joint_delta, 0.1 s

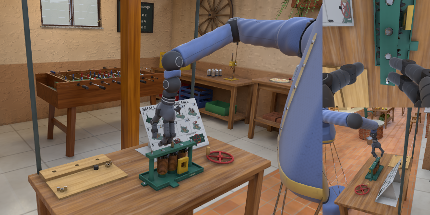R joints 98 57 -116 122 -68 -18 6, 658 -344 198, 20 -4 -98, -81 55 -19, 47, tips 0 -35 176, 15 34 178, -15 34 178. Torso joints 855. Base. Camera 220 802 685, 34 -90 -27, -93 -36 3

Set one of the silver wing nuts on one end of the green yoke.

R480461511507527393571499t500500500i500500500m500499500 T501 B500500500
